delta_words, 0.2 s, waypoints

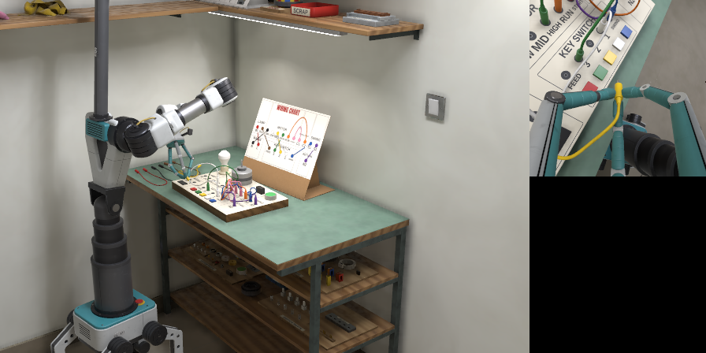R -334 1012 2810, 30 78 -54, -78 -12 -61, 7, tips 0 -9 198, 10 7 199, -7 5 198. Base. Camera 1935, 0 34 94, 100 0 0

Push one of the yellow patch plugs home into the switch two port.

R right 29 up 26 near 23 tipaway 3 ccw 9 tipleft 22 close 4t500514495i482487491m516491493 B500500500
